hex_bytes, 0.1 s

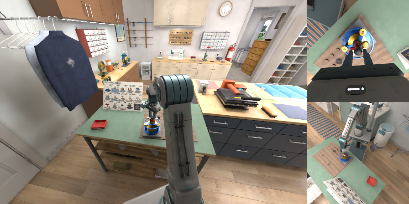R -5 539 576, -1 100 0, -75 0 66, 30. Base. Camera 1539, 0 57 82, 100 0 0

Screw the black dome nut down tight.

8008007FA8057F4A3AFF7800800800
